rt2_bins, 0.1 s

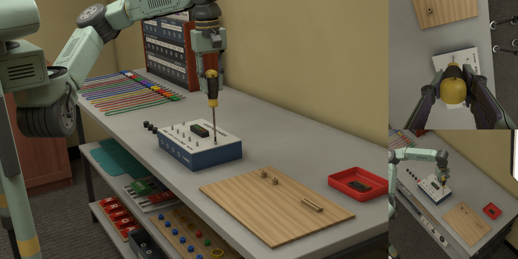R 653 -72 232, 0 0 -100, -96 27 0, 31. Base. Camera -8 -1182 576, 44 83 -34, 86 -50 -8

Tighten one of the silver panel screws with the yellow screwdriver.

0 128 128 128 128 128 172 214 128 128 128
